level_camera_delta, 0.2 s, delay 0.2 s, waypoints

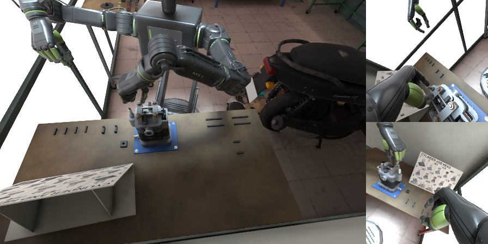R -401 405 528, 24 97 3, 12 0 -99, 11, tips 15 28 124, 15 66 126, 7 43 74, -10 40 66, -21 39 59. L -142 443 383, 0 100 -1, 99 0 -11, 11, tips 15 -28 124, 15 -65 126, 6 -43 74, -10 -41 66, -22 -39 60. Base. Camera 1498, 3 83 55, 100 -3 0

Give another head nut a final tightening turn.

R500500500500500500501t501500500i500500500m500500500r500500500l500501499 L503486478501465501499t501501500i500500500m501500499r500500500l500500499 B500500500
